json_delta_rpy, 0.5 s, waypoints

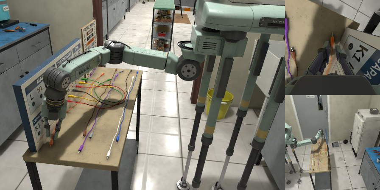R 764 348 826, 22 1 -98, 93 31 21, 17. Base. Camera 364 1019 1410, 6 -87 -49, -99 -10 4

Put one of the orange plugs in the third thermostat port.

{"arm": {"position": {"x": 4.1, "y": 0.7, "z": -22.3}, "rotation": {"roll": 0.1, "pitch": 0.0, "yaw": 0.0}}, "base": {"forward": 0.1, "left": 0.0, "turn_left": 0.0}}
